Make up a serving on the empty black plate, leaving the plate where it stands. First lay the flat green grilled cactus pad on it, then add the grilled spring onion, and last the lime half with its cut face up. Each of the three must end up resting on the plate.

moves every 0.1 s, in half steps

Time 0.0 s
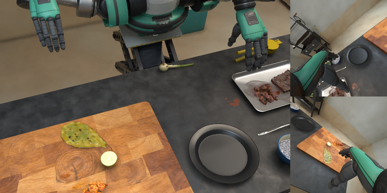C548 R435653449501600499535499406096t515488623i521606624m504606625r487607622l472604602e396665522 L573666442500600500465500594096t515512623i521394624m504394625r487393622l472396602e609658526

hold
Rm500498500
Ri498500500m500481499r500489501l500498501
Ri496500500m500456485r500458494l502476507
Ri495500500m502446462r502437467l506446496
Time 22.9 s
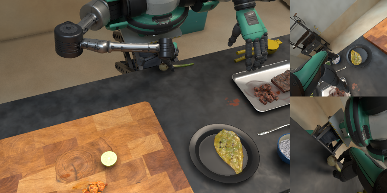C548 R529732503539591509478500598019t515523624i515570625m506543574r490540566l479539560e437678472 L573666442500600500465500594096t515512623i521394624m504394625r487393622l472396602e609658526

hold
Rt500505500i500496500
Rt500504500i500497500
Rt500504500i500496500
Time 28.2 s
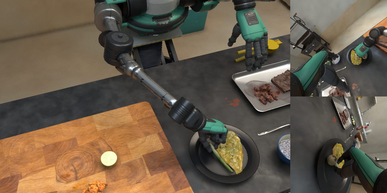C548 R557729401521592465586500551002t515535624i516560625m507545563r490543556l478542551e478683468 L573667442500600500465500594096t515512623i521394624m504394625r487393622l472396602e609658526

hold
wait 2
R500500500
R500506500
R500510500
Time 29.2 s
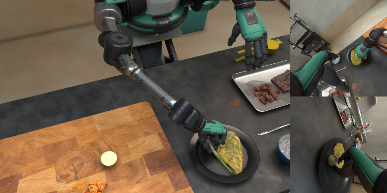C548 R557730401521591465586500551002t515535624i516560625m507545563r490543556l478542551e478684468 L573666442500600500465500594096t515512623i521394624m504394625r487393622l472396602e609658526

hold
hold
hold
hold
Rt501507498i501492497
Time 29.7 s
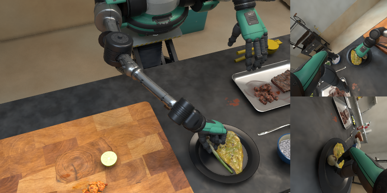C548 R557730401521591465586500551002t515535624i516560625m507545563r490543556l478542551e478684468 L573666442500600500465500594096t515512623i521394624m504394625r487393622l472396602e609658526

R501500502t500501500i500499500
Rt500499500i500501500
Rt500499500i500502500
Rt500498500i500502500
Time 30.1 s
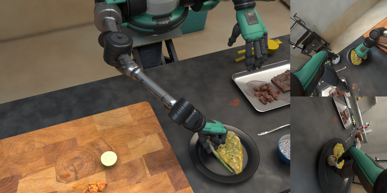C548 R557730401521591465586500551005t515533624i515561626m507545563r490543556l478542551e478684468 L573666442500600500465500594096t515512623i521394624m504394625r487393622l472396602e609658526

Rt500498500i499502500
R500498500t500493500i499506500m500500502r500499502l500499502
Rm500497504r500499504l500499503
Ri500504500m500499507r500497505l501498505
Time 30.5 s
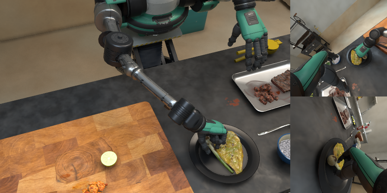C548 R557730401521591465586500551013t514527624i515567625m507544565r490542558l478541553e478684468 L573666442500600500465500594096t515512623i521394624m504394625r487393622l472396602e609658526

Rm500500504r500499506l500499503
Rm500500503l501498503
Rm499500502r500501503l501498503
Rr500500502l501499503
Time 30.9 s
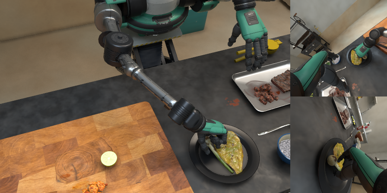C548 R557730401521591465586500551015t514526624i515569626m506543571r490541565l479538558e478684468 L573666442500600500465500594096t515512623i521394624m504394625r487393622l472396602e609658526

Rm500500502r500500502
Rm500500502
Rm500500502
Rm500501502
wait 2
R488472507
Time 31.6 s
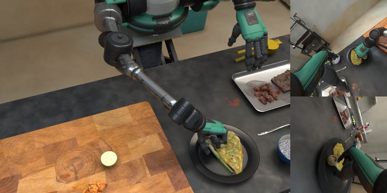C548 R557730401521591465586500551015t514526624i515569626m506543574r490541566l479539559e478684468 L573667442500600500465500594096t515512623i521394624m504394625r487393622l472396602e609658526

R475442513
R459418516502504499500
R445418513504510500500t501497500i500502500e429454503
R422430502506520499500t501491500i500508500e417456506
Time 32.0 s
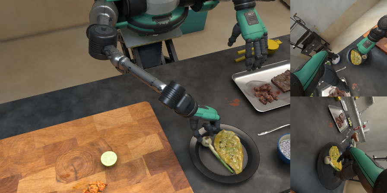C548 R548714404519592465588500547018t515524624i515570626m506544574r490541566l479539559e466676468 L573666442500600500465500594096t515512623i521394624m504394625r487393622l472396602e609658526

R403450488511532500500t500486500i500513500e413464510
R391468476515540500500t500484500i500516500e417476515
R384482470518546501500t500486500i500514500e422488517
R383486467515548500500e428488516
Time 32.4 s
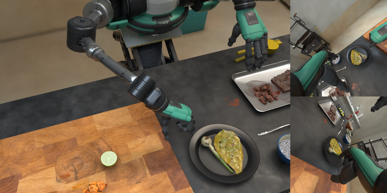C548 R525709399510595471598496519045t515506625i515589626m506544574r490541566l479539559e448670470 L573666442500600500465500594096t515512623i521394624m504394625r487393622l472396602e609658526

R382488465515548500500e436490519
R382488465516548502500e447490519
R382486465516548502500e456492519
R383488467516548502500e461494520
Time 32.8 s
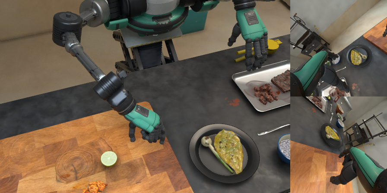C548 R500706392501598480599496485049t515503624i515590626m506544574r490541566l479539559e437668474 L573667442500600500465500594096t515512623i521394624m504394625r487393622l472396602e609658526

R386488465515546500500e471492517
R397488469513542501500e479494512
R410488474512536501500e486498508
R429492479510528502500e495500504
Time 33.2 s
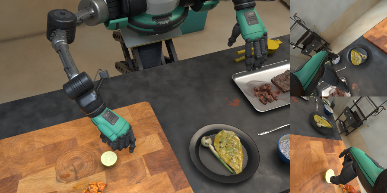C548 R479704386497599490590498457049t515503624i515590626m506544574r490541566l479539559e431668477 L573666442500600500465500594096t515512623i521394624m504394625r487393622l472396602e609658526

R447494484507522501500e498500501
R470498491e500498500
R488498497501504502500
hold
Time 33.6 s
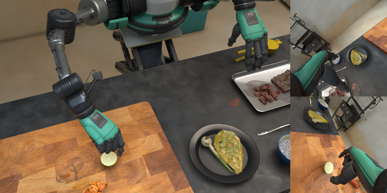C548 R474704385496600493587500451049t515503624i515590626m506544574r490541566l479539559e431667477 L573666442500600500465500594096t515512623i521394624m504394625r487393622l472396602e609658526

hold
hold
hold
R502528499t500501500
R502554499t500506500i500496500r500500499
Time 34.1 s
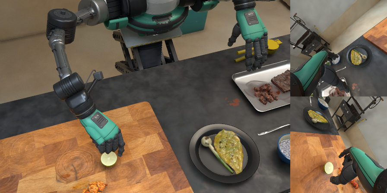C548 R474706385496600492587500451048t515504624i515590626m506544574r490541566l479539559e431668477 L573666442500600500465500594096t515512623i521394624m504394625r487393622l472396602e609658526

R502568499t500502500i500499500r500499500
R500562500t500503500i500498500
R500552500t500498500i500500499
R500538500
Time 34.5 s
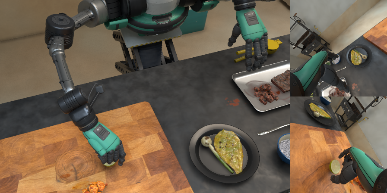C548 R474719384496600493587500451044t515507624i515588625m506544574r490540566l479539559e429673477 L573667442500600500465500594096t515512623i521394624m504394625r487393622l472396602e609658526

R501520502i500501500r500501500
hold
R498500501
hold
Rt500502500i500497500
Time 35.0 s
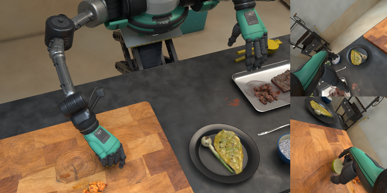C548 R474722384496600492587500451046t515505624i515589625m506544574r490541566l479539559e429674477 L573666442500600500465500594096t515512623i521394624m504394625r487393622l472396602e609658526

Rt500508500i500492500
Rt500511500i500488500
Rt500511500i500488500
Rt500510500i500488500
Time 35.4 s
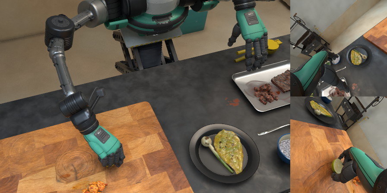C548 R474722384496600492587500451030t515515625i515577625m506544574r490541566l479539559e429674477 L573666442500600500465500594096t515512623i521394624m504394625r487393622l472396602e609658526

Rt500509500i500495500
Rt500505500i500497500
Rt500504499i501492499
Rt501509498i502486498m500500497r500500497l500501498
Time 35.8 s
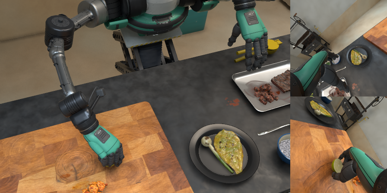C548 R474721384496600492587500451028t515516625i515575626m506544574r490541566l479539559e429674477 L573666442500600500465500594096t515512623i521394624m504394625r487393622l472396602e609658526

Rt501513498i502483497l501500497
Rm500500497r500500497l501500497
R500498500m500500497r500500497l501500498
R500496500t501514498m500500497r500500497l500500498
